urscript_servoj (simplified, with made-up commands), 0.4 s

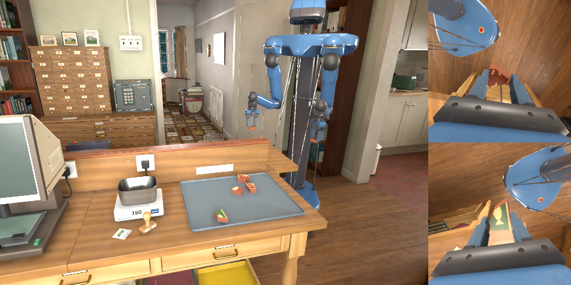R joints 11 -25 138 0 -113 -60, 267 -251 96, 0 0 -100, -76 65 0, 46. L joints 10 -25 138 0 -112 -41, 266 248 96, 0 0 -100, 51 86 0, 46. Torso joints 691. Base. Camera 1934 773 642, -72 -61 -34, -64 76 0
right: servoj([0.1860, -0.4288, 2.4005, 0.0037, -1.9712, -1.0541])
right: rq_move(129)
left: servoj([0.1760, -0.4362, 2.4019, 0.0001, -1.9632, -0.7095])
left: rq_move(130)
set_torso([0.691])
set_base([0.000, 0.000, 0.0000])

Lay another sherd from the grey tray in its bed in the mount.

right: servoj([0.1785, -0.4283, 2.4019, 0.0019, -1.9731, -1.0473])
right: rq_move(156)
left: servoj([0.1831, -0.4349, 2.4002, 0.0019, -1.9634, -0.7159])
left: rq_move(156)
set_base([-0.027, -0.047, 0.0029])
